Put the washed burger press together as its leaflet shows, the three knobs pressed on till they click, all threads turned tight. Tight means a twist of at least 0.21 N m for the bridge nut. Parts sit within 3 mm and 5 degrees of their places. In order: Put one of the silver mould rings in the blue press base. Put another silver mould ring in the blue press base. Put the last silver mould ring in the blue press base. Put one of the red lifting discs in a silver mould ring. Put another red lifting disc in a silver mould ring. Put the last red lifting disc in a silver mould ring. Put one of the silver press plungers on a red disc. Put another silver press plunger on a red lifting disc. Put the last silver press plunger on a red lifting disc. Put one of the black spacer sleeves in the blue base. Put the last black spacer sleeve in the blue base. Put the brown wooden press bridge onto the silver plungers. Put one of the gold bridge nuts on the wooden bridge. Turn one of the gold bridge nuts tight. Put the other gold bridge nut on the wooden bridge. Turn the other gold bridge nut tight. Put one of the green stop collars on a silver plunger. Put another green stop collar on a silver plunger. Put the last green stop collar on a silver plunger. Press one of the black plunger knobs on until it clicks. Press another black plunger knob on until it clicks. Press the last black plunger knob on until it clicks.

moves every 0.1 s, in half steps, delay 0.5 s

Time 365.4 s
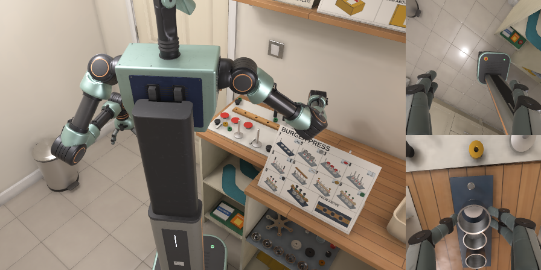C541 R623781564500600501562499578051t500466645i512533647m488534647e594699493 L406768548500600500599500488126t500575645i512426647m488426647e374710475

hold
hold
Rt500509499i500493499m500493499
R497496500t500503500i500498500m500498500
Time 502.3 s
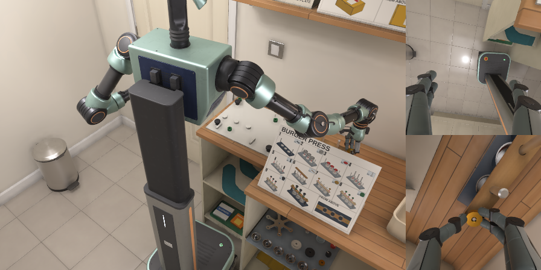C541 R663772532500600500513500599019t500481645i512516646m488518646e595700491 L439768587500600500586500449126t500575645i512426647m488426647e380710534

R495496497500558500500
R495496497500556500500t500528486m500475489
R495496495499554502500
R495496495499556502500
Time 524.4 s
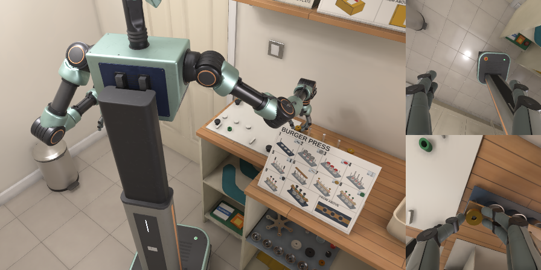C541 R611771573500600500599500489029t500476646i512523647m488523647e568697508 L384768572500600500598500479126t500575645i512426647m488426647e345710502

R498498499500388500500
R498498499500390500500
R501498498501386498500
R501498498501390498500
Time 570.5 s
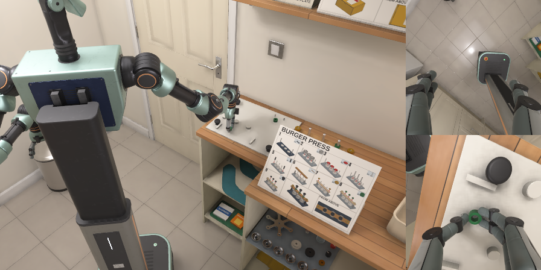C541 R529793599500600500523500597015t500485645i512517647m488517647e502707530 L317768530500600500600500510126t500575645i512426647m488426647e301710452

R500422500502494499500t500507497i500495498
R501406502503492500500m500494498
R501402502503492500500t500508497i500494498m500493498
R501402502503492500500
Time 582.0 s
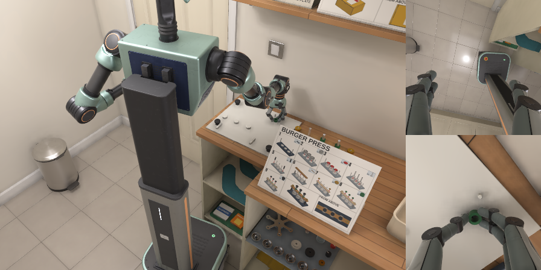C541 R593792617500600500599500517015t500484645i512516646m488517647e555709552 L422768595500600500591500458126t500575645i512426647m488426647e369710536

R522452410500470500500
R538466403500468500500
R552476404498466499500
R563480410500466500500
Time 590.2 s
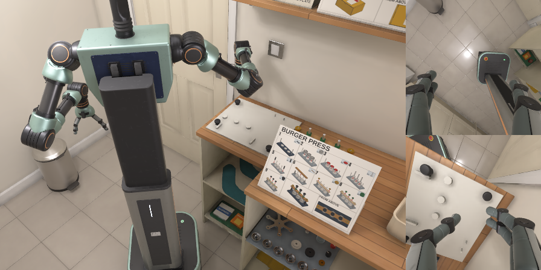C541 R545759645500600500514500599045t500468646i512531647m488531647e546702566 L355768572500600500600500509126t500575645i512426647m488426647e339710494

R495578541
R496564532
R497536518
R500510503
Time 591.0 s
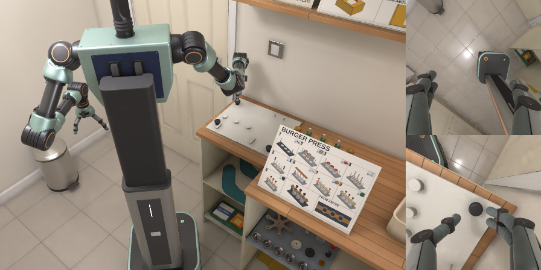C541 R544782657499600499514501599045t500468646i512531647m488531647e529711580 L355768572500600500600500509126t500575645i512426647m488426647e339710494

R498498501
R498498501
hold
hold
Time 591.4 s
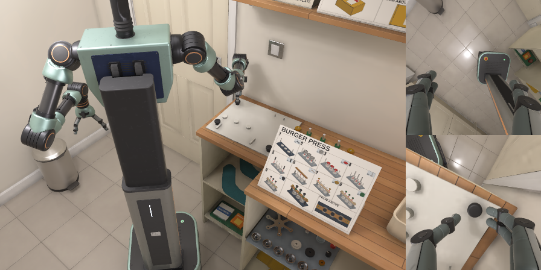C541 R544783657500600500514500599045t500468646i512531647m488531647e528711581 L355768572500600500600500509126t500575645i512426647m488426647e339710494

R499512496
R499530496t500505500i500496500m500495500
R497534497i500495500
R499528498t500505500i500495500m500495500
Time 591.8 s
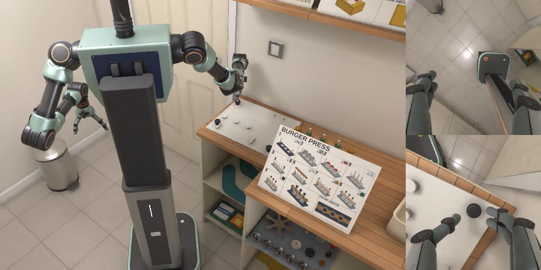C541 R544783658500600500514500599045t500468646i512531647m488531647e528711581 L355768572500600500600500509126t500575645i512426647m488426647e339710494

R499516498t500505500i500495500m500495500
Rt500505500i500495500m500495500
Rt500505500i500495500m500495500
Rt500505500i500495500m500495500
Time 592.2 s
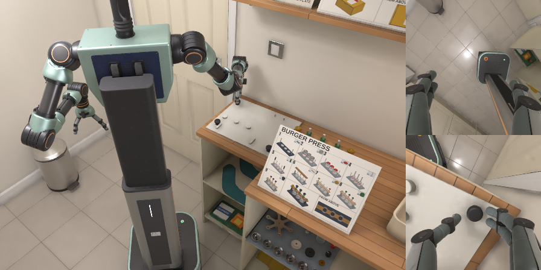C541 R544787658500600500514500599042t500470646i512529647m488529647e527711582 L355768572500600500600500509126t500575645i512426647m488426647e339710494

Rt500506500i500495500m500499500
Rt500500499i500495500
Rt500509497i500494498m500492498
Rt500518493i500488496m500485495
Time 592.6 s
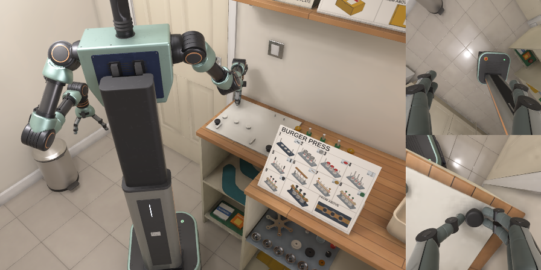C541 R544790658500600500514500599030t500477646i512523646m488523647e525711583 L355768572500600500600500509126t500575645i512426647m488426647e339710494

Rt500519492i500488495m500485495
Rt500517493
Rt500517493
Ri500487496m500485495
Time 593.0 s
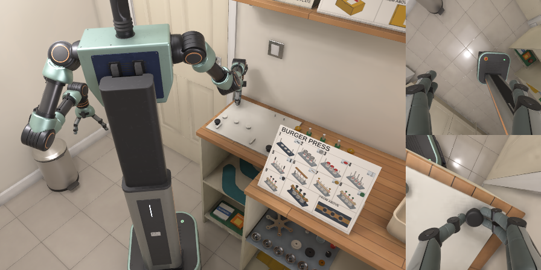C541 R544790658500600500514500599027t500478646i512520647m488523647e525711583 L355768572500600500600500509126t500575645i512426647m488426647e339710494

R500498497
hold
Rt500518493i500486495m500484495
Rt500519493
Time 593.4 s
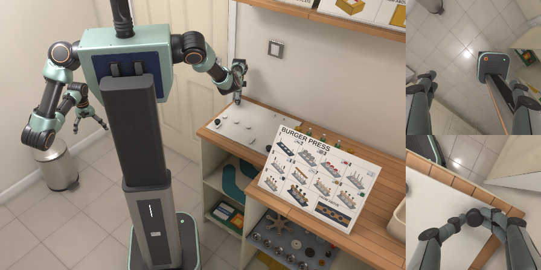C541 R544790658500600500514500599023t500480645i512520646m488521647e525711583 L355768572500600500600500509126t500575645i512426647m488426647e339710494

Rt500519492i500485495m500483494
Rt500520492
R500482497i500484494
R502454496501498502500t500521491m500482493
R507428496503496500500
R516408497503494500500t500522490i500483493m500480493
R526400497503490500500t500523490i500482493
R536402496503490500500
R543410496501492502500
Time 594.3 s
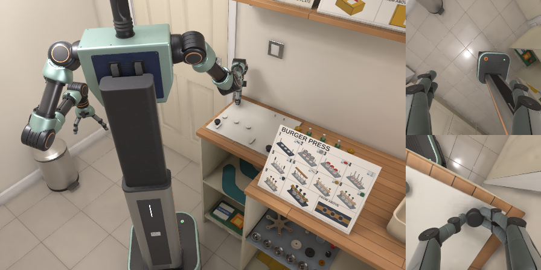C541 R544789658500600500514500599023t500480645i512519646m488521647e526711582 L355768572500600500600500509126t500575645i512426647m488426647e339710494

R543424496500494500500
R532446497500496500500
R512476498
hold
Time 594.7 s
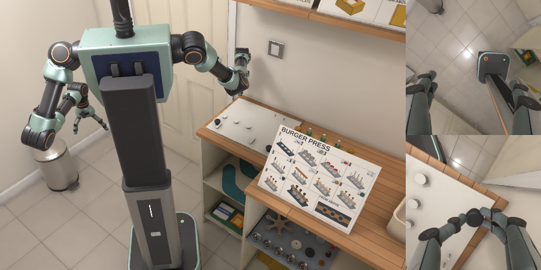C541 R547771657500600502509498600023t500480645i512519646m488521647e535708577 L355768572500600500600500509126t500575645i512426647m488426647e339710494

hold
hold
hold
R500498497
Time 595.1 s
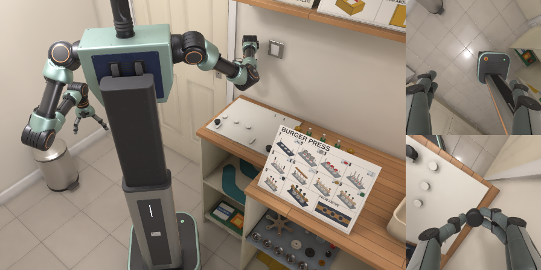C541 R556755657500600503504497600023t500480645i512519646m488521647e544700576 L355768572500600500600500509126t500575645i512426647m488426647e339710494

B499497493
B497491481
B495485468
B493479457
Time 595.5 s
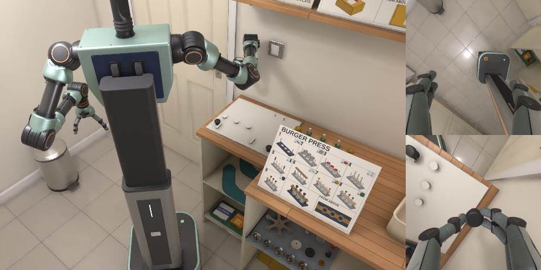C541 R556754657500600503504497600023t500480645i512519646m488521647e544700577 L355768572500600500600500509126t500575645i512426647m488426647e339710494

B491473446
B489469437
B488468432
B487467428
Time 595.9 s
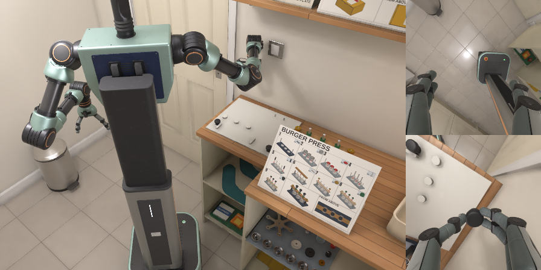C541 R563754652500600503508497600023t500480645i512519646m488521647e547700573 L359768574500600500600500505126t500575645i512426647m488426647e340710496

B487465425
B487465426
B488468431
B489470436
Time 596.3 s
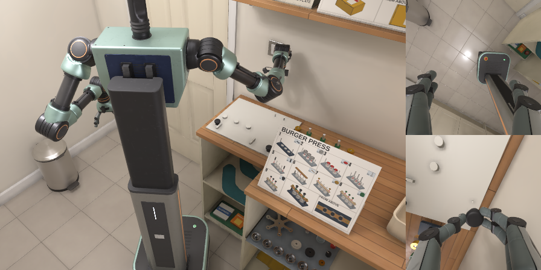C541 R596755623500600503525497597023t500480645i512519646m488521647e565699551 L382768582500600500599500488126t500575645i512426647m488426647e348710507

B490474444
B492478453
B495484466
B497490478
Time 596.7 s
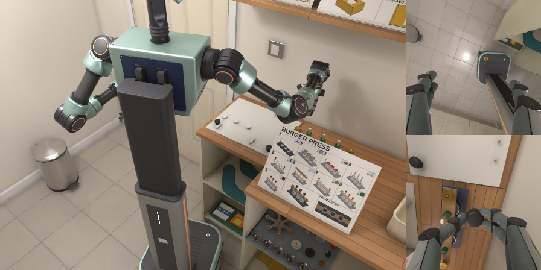C541 R629755578501600503546497589023t500480645i512519646m488521647e582699515 L411768587500600500594500466126t500575645i512426647m488426647e361710521

hold
hold
hold
hold
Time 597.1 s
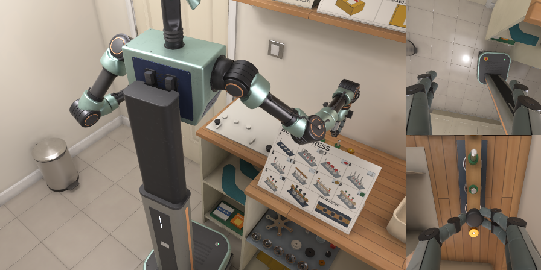C541 R646755545501600503559497581023t500480645i512519646m488521647e590699485 L431767586500600500588500453126t500575645i512426647m488426647e374710530

hold
hold
R512508509
R521516524498500499500
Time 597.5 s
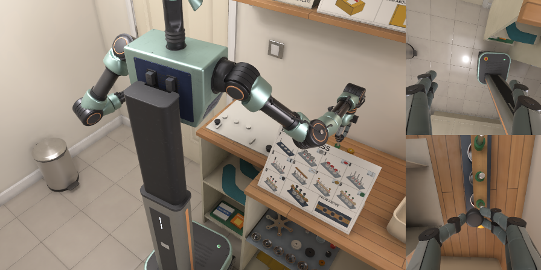C541 R648754537502600503562497579023t500480645i512519646m488521647e591700479 L435768586500600500586500449126t500575645i512426647m488426647e376710532

R513512522
R502506509
R498510499
R497516495
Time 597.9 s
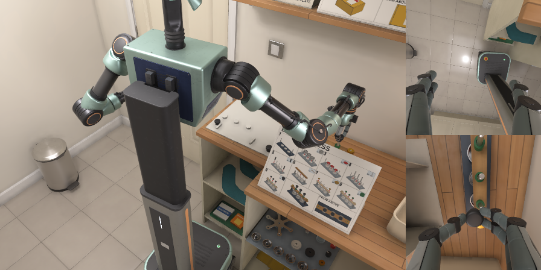C541 R648754537502600503562497579023t500480645i512519646m488521647e591700479 L435768585500600500586500449126t500575645i512426647m488426647e377710532

R497512495
hold
hold
hold
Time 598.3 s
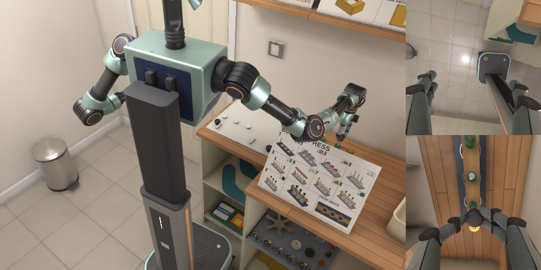C541 R652758541501600502562498579023t500480645i512519646m488521647e591701487 L435768586500600500586500449126t500575645i512426647m488426647e377710532

hold
R499500498
R499506498
R498510499
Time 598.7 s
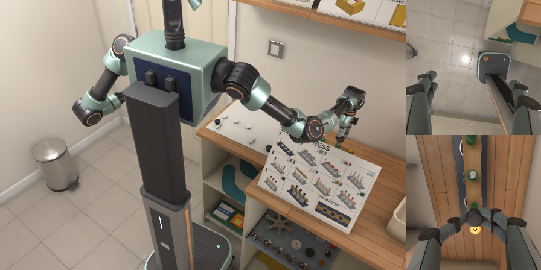C541 R651760540502600502562498579023t500480645i512519646m488521647e590702487 L435768585500600500586500449126t500575645i512426647m488426647e377710532

R498510499
R499514498
R499518498
R499522498
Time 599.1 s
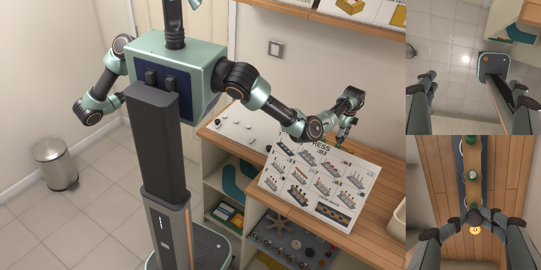C541 R651761540502600502562498579023t500480645i512519646m488521647e590702487 L435768586500600500586500449126t500575645i512426647m488426647e377710532

R499526498
R504502499500500500500
R501502498
hold
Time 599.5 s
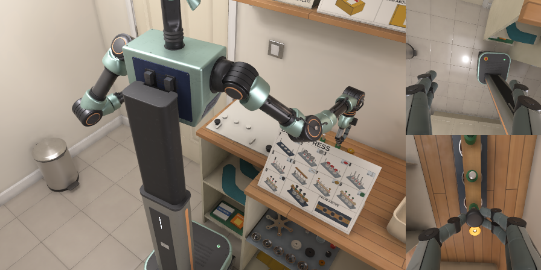C541 R651762541502600502562497579023t500480645i512519646m488521647e590702488 L435768585500600500586500449126t500575645i512426647m488426647e377710532

hold
hold
hold
R499504498499500502500t500522490i500484494m500481493
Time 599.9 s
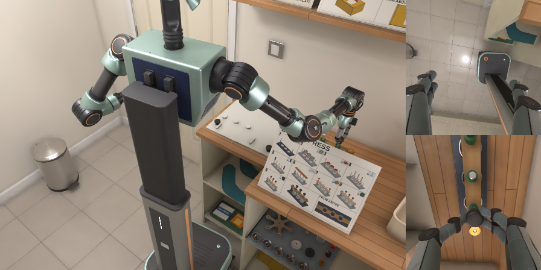C541 R651762541503600502562497579022t500481645i512519646m488521647e590702488 L435768585500600500586500449126t500575645i512426647m488426647e377710532

R499502496t500511496i500492497m500491497
Rt500499500i500500501m500500501
Rt500498500i500501500m500501500
Rt500497500i500502500m500503500
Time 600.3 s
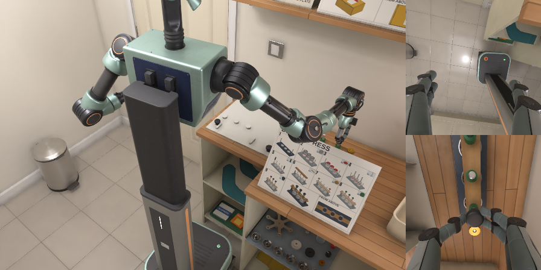C541 R651762541503600502562497579023t500481645i512519646m488521647e590702488 L435768585500600500586500449126t500575645i512426647m488426647e377710532

Rt500497500i500504500m500504500
Rt500493500i500507500m500506500
R498498499t500497500i500504500m500502500
R493476502500504500500t500493500i500507500m500505499
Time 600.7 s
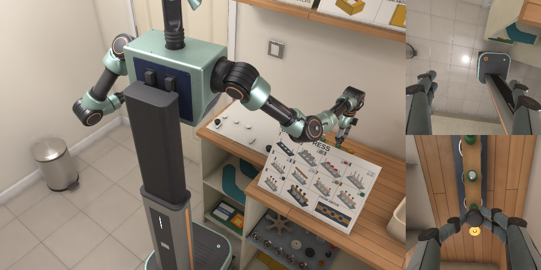C541 R651762541502600502562497579024t500480645i512520646m488522647e590702488 L435768586500600500586500449126t500575645i512426647m488426647e377710532

R486450507498510499500
R468458519498524501500
R448482534497538503500
R458496528497530503500
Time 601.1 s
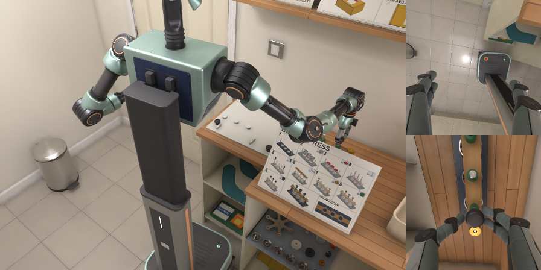C541 R651762540502600502562498579033t500475645i512524647m488526647e590702488 L435768586500600500586500449126t500575645i512426647m488426647e377710532

R482498512499514502500
hold
R499498496500500500500
hold
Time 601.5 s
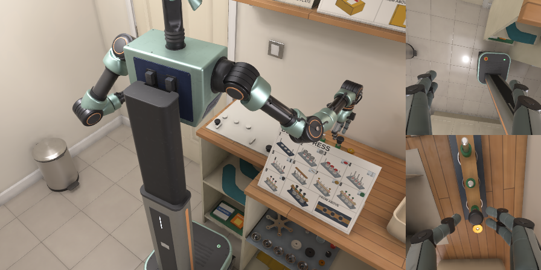C541 R647755544501600500572499570045t500469645i512531647m488530646e590702487 L435768585500600500586500449126t500575645i512426647m488426647e377710532

hold
B498503505
B493510516
B486518529
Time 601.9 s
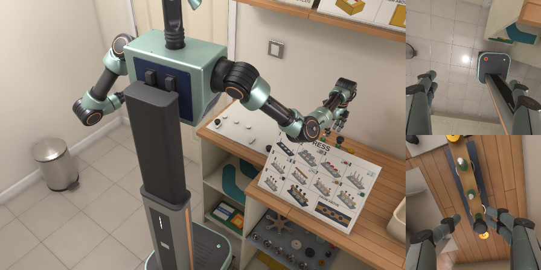C541 R643755547500600500579500562045t500469645i512531647m488531646e588704490 L435768586500600500586500449126t500575645i512426647m488426647e377710532

R488492499 B480525541
B474532553
B469538562
B466540567
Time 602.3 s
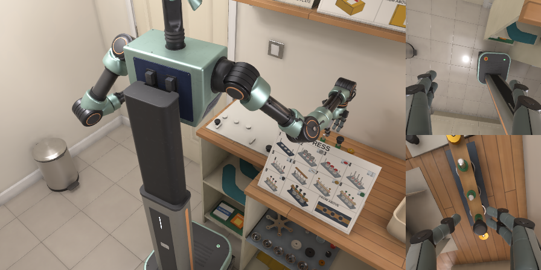C541 R642756548500600499578501563045t500469645i512531647m488531646e588704490 L434767585500600500587500450126t500575645i512426647m488426647e376710531

B464543572
B463544575
B463543573
B465541570
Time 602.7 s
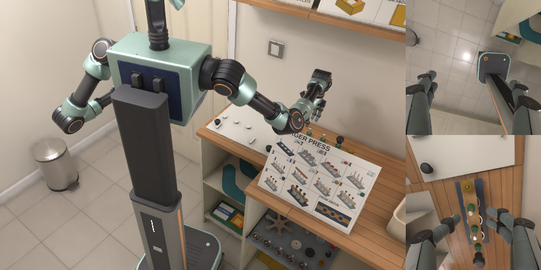C541 R623756566500600500570501572045t500469645i512531647m488531646e575704502 L412768578500600500592500461126t500575645i512426647m488426647e359709518

B468538566
B472534558
B476529549
B483521536
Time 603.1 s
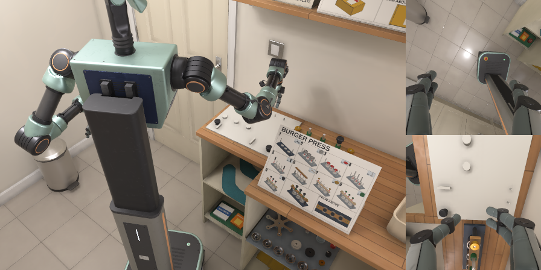C541 R576755595500600499550501586045t500469645i512531647m488531646e549704520 L368768556500600500599500484126t500575645i512426647m488426647e336710488

B489514524
B495507511
hold
hold
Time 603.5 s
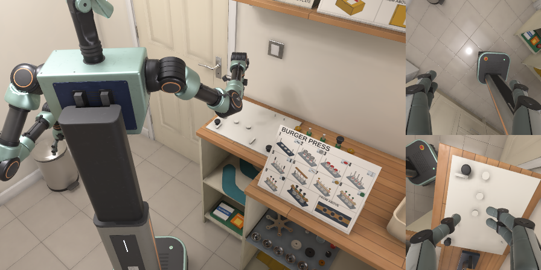C541 R535755610501600499533500594045t500469645i512531647m488531646e522704532 L339768531500600500600500503126t500575645i512426647m488426647e320710457

hold
hold
hold
R485522494500506500500
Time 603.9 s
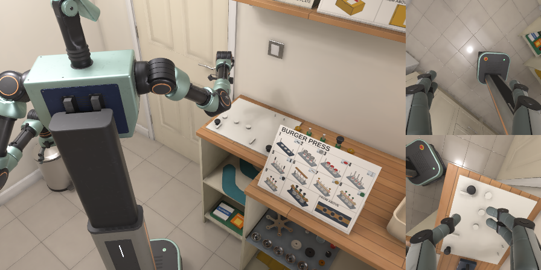C541 R522755612501600500527500596045t500469645i512531647m488531646e511704535 L330768522500600501600500509126t500575645i512426647m488426647e315710444

R475556495500512500500
R469582497502520499500
R465592498502526499500
R464590494501524502500
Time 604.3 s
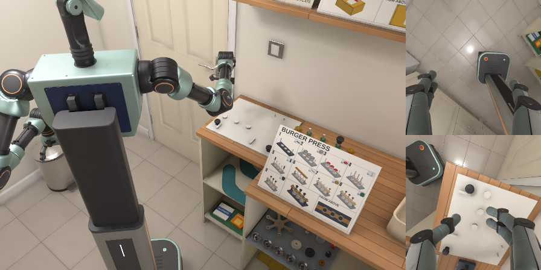C541 R523756613500600499527501596045t500469645i512531647m488531646e512704535 L332768523500600500600500509126t500575645i512426647m488426647e315710445

R469570494503516500500
R482540494502508499500
R495510497
hold
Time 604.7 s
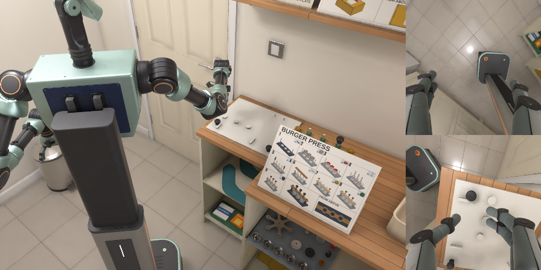C541 R519766612500600500536500593045t500469645i512531647m488531646e507708534 L331768523500600500600500509126t500575645i512426647m488426647e315710445

hold
hold
hold
R500496500
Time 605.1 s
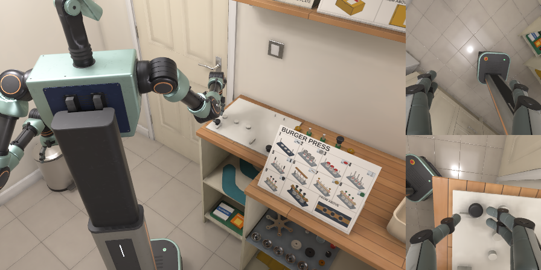C541 R512782612500600500548500588045t500469645i512531647m488531646e500712534 L331768523500600500600500509126t500575645i512426647m488426647e315710445

hold
hold
hold
R502516499
R503534500t500504500i500496500m500496500
